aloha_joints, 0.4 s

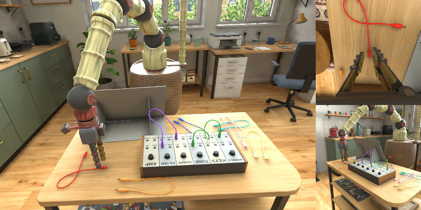R joints 21 45 26 67 0 43 -119, 682 -245 52, -1 1 -100, -99 -13 1, 26. Torso joints 246. Base. Camera 1210 -8 576, -88 1 -48, 3 100 -4
[0.362, 0.786, 0.449, 1.161, 0.005, 0.752, -2.071, 0.20, 0.246, 0.000, 0.000, 0.000]

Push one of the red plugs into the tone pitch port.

[0.367, 0.832, 0.464, 1.140, 0.001, 0.704, -2.084, 0.20, 0.246, 0.000, 0.000, 0.000]
